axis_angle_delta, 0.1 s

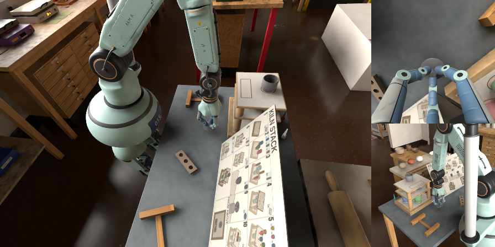R 337 5 47, 0 0 -100, 98 18 0, 10, tips 0 -13 146, 11 6 146, -12 7 146. Base. Camera 387 -547 705, -18 62 -76, 98 18 -9

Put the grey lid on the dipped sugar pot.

position: 0.8 0.3 4.0; rotation: -0.06 0.99 0.15 0.1; gripper: 0.0; thumb: 0.0 0.8 -0.4; index: -1.1 -0.7 -0.6; middle: 1.2 -0.7 -0.6
base: 0.0 0.0 0.0
